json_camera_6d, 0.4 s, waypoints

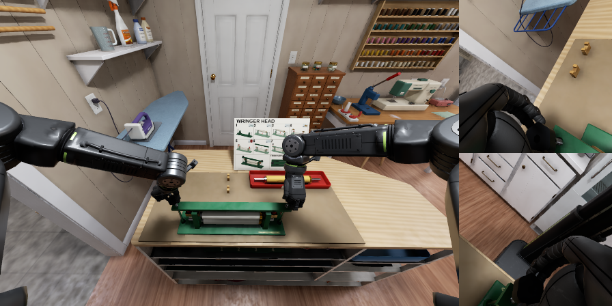R 218 164 535, 0 66 75, -1 75 -66, 29, tips 13 16 104, 20 59 105, 5 58 105, -8 35 47, -18 35 43. L -201 160 543, 13 80 59, 89 16 -42, 29, tips 12 -16 104, 20 -57 105, 5 -58 106, -9 -36 47, -19 -35 43. Base. Camera 668, 0 -76 -65
{"right": {"position": [0.218, 0.164, 0.535], "rotation": [1.000, 0.010, -0.011, -0.015, 0.754, -0.656], "gripper": 0.029, "thumb": [0.013, 0.016, 0.104], "index": [0.020, 0.059, 0.105], "middle": [0.005, 0.058, 0.105], "ring": [-0.008, 0.035, 0.047], "little": [-0.018, 0.035, 0.043]}, "left": {"position": [-0.201, 0.160, 0.543], "rotation": [0.427, -0.581, 0.692, 0.894, 0.159, -0.418], "gripper": 0.029, "thumb": [0.012, -0.016, 0.104], "index": [0.020, -0.057, 0.105], "middle": [0.005, -0.058, 0.106], "ring": [-0.009, -0.036, 0.047], "little": [-0.019, -0.035, 0.043]}, "base": [0.000, 0.000, 0.000]}

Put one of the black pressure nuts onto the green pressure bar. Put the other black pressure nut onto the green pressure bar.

{"right": {"position": [0.212, 0.171, 0.543], "rotation": [0.997, -0.047, 0.054, 0.071, 0.752, -0.655], "gripper": 0.015, "thumb": [0.012, 0.027, 0.102], "index": [0.020, 0.053, 0.103], "middle": [0.005, 0.052, 0.103], "ring": [-0.009, 0.036, 0.047], "little": [-0.018, 0.034, 0.043]}, "left": {"position": [-0.199, 0.166, 0.548], "rotation": [0.420, -0.585, 0.694, 0.898, 0.155, -0.413], "gripper": 0.015, "thumb": [0.013, -0.029, 0.102], "index": [0.019, -0.052, 0.104], "middle": [0.005, -0.051, 0.104], "ring": [-0.009, -0.036, 0.046], "little": [-0.018, -0.035, 0.043]}, "base": [0.001, -0.001, 0.000]}
